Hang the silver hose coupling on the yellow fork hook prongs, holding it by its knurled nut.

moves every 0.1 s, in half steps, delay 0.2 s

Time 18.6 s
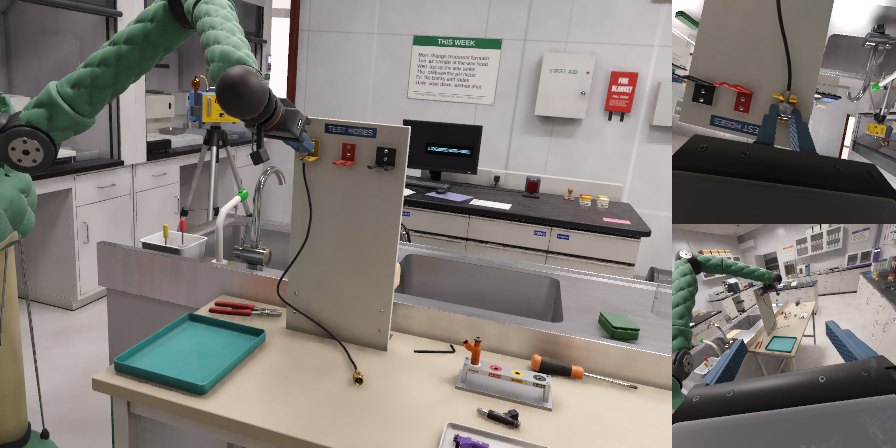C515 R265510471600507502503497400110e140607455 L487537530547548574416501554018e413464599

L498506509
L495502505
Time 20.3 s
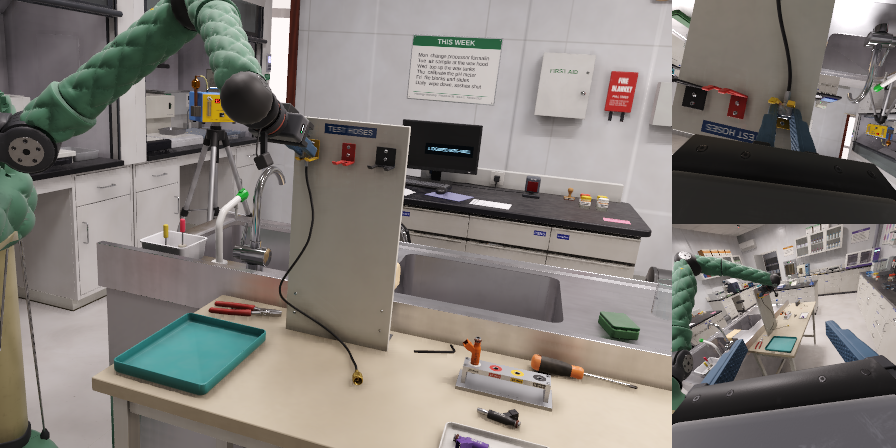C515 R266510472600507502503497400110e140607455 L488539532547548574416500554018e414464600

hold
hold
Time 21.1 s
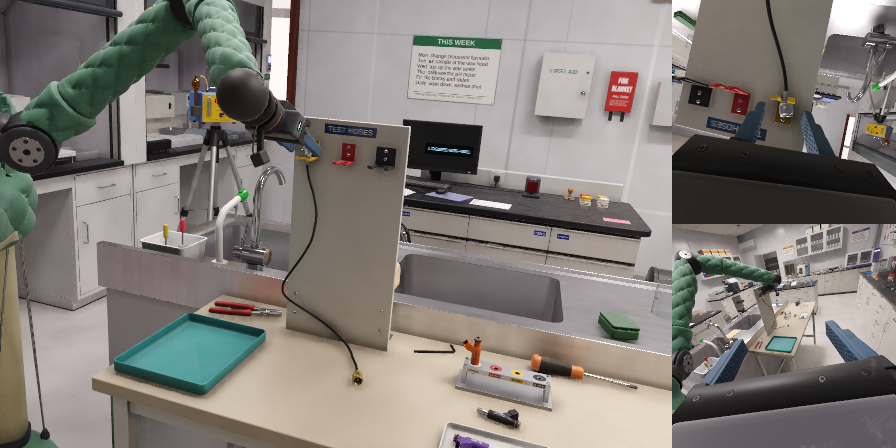C515 R266510472600507502503497400110e140607455 L486537529547548574416500554050e413464598

L455452432500518500500
L465460443500516500500
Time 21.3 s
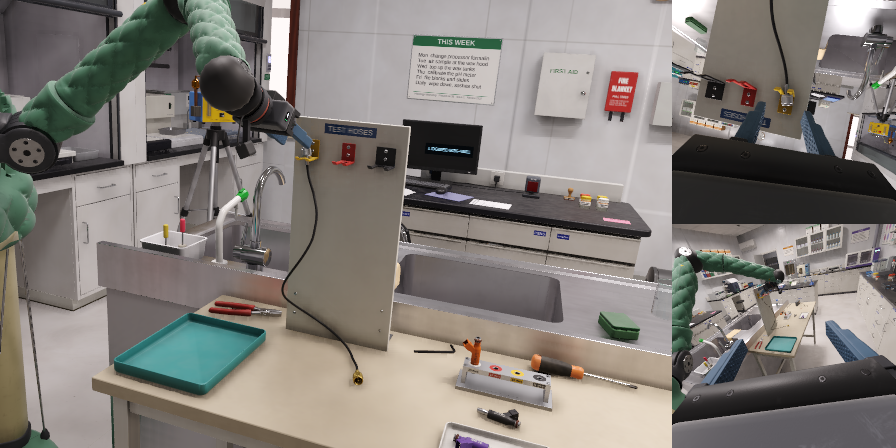C515 R266510471600507502503497400110e140607455 L481532521550548572418500557050e411461594

L477474465500512500500
L489484482
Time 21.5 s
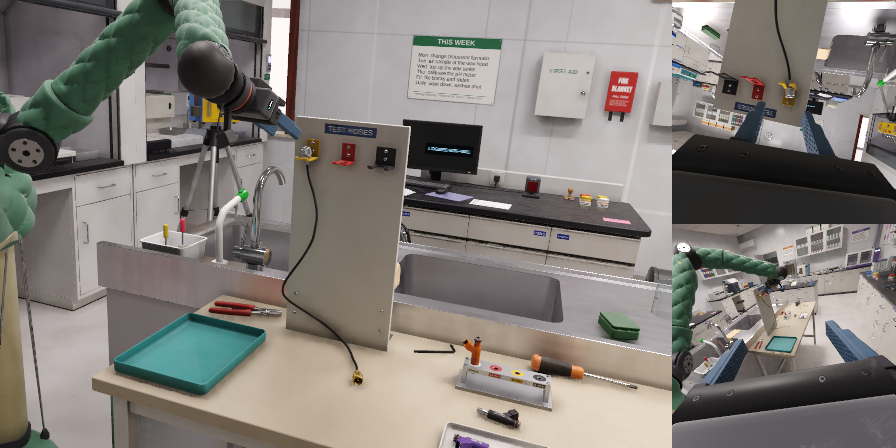C515 R265510471600507502503497400110e140607455 L476526512556548568423500564050e407458589

hold
hold
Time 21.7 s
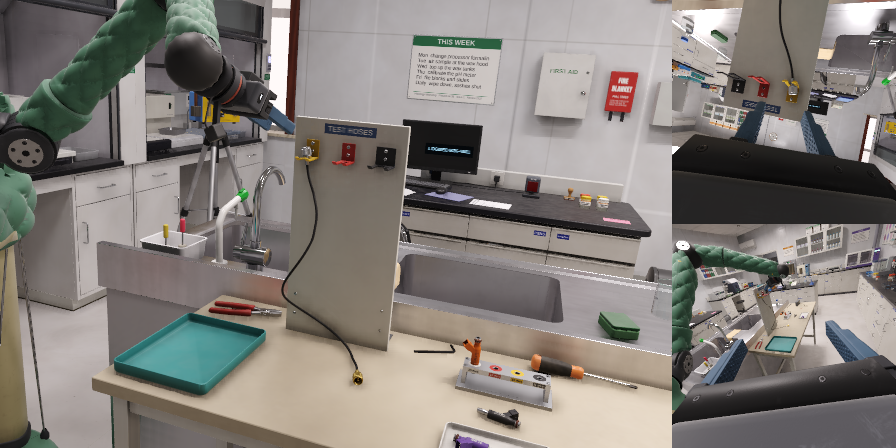C515 R265510471600507502503497400110e140607455 L475525510558548566425500566050e406457589

hold
hold
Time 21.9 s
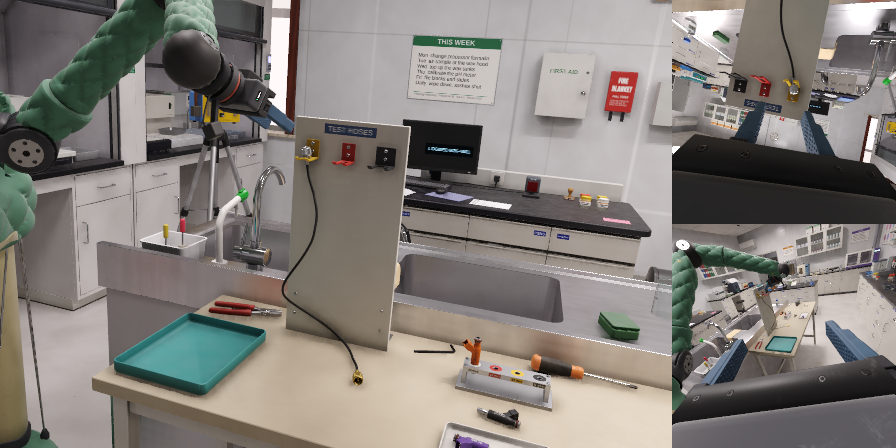C515 R266510472600507502503497400110e140607455 L475525509558548566425500566050e406457588

L494496502
hold
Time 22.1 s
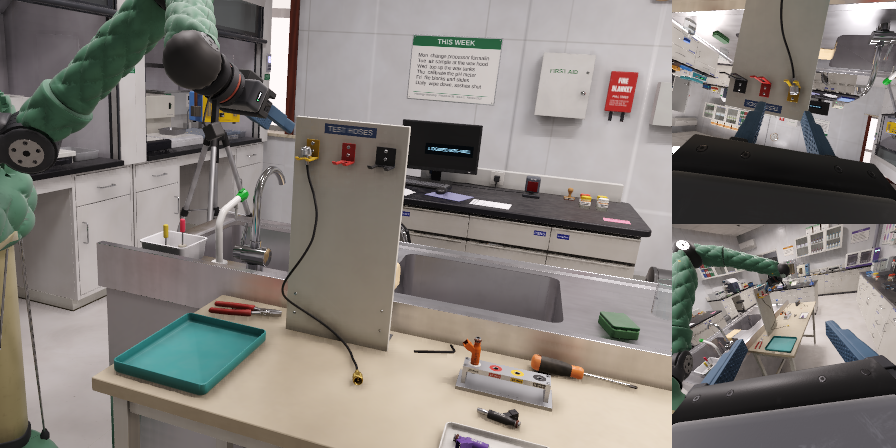C515 R266510472600507502503497400110e140607455 L475525509558548566425500566050e406457588

hold
hold
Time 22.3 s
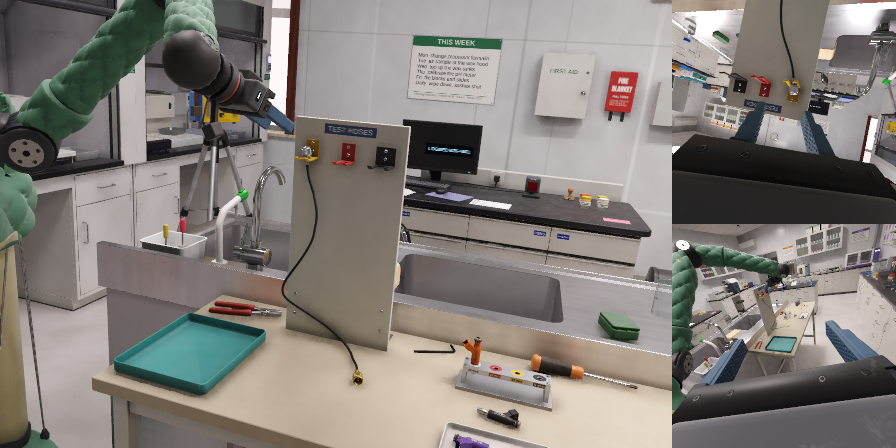C515 R265510472600507502503497400110e140607455 L475525509558548566425500566050e406457588

hold
hold
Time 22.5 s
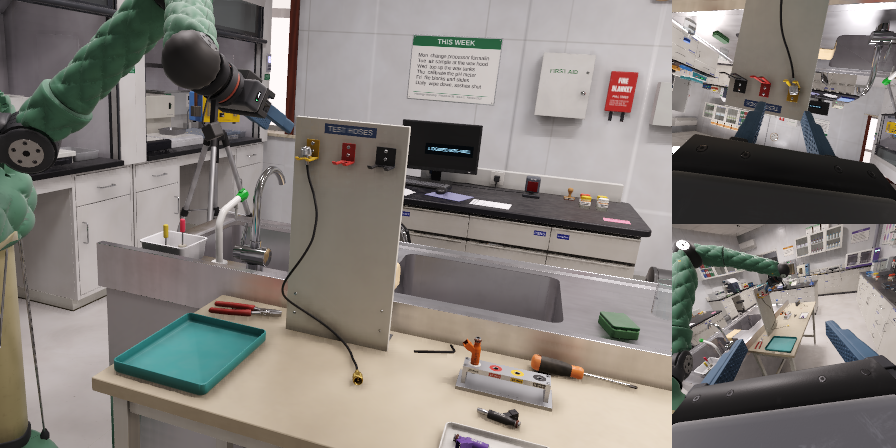C515 R265510472600507502503497400110e140607455 L475525509558548566425500566050e406457588

hold
hold
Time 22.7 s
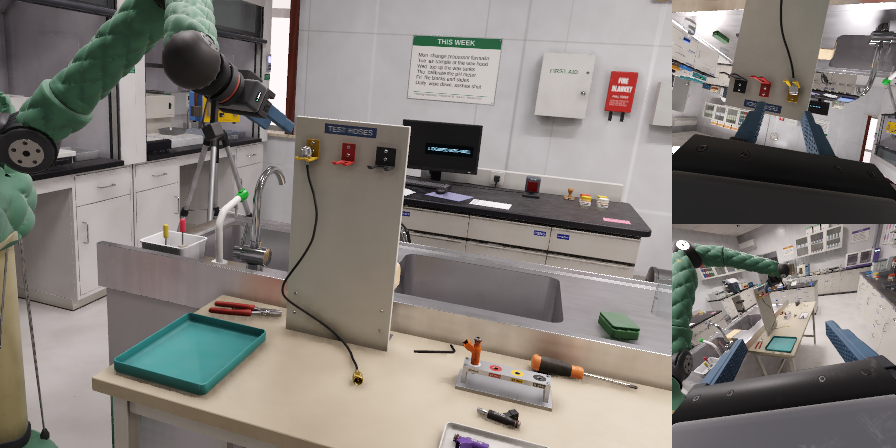C515 R266510472600507502503497400110e140607455 L475525509558548566425500566050e406457588

hold
hold
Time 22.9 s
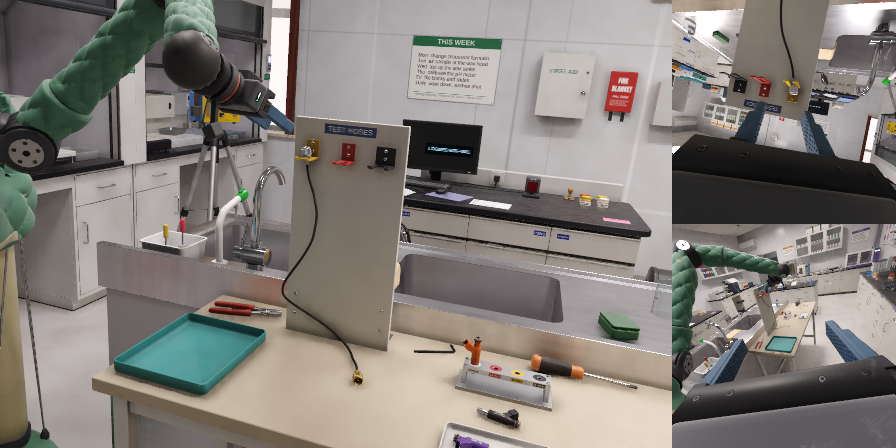C515 R265510472600507502503497400110e140607455 L475525509558548566424500566050e406457588

hold
hold
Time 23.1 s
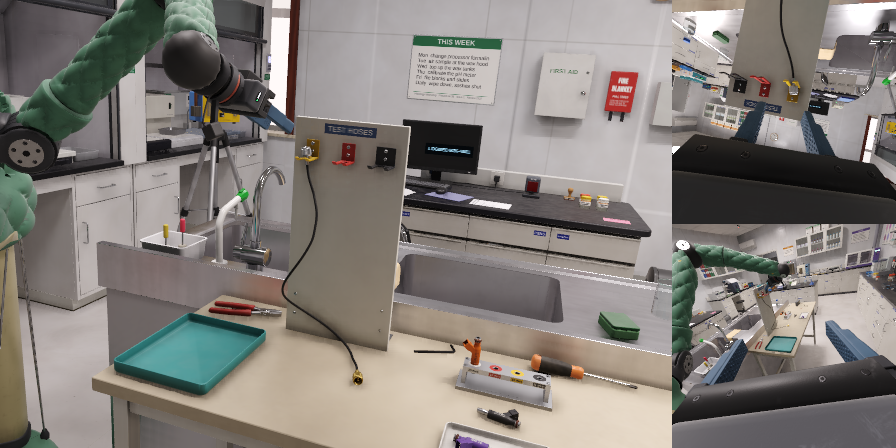C515 R265510472600507502503497400110e140607455 L475525509558548566424500566050e406457588

done
